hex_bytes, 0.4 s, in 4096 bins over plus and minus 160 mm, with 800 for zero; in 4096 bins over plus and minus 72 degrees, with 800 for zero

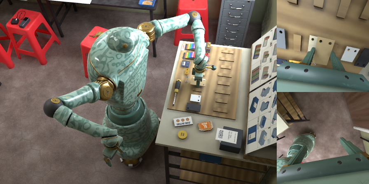R -254 1473 651, 0 100 0, -52 0 -86, 110. L 234 1647 1216, 0 100 -1, -25 -1 -97, 51. Base. Camera 1701, -8 82 57, 100 9 0

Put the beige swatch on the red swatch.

8008008008008008000007D83547528008008009DB800800800
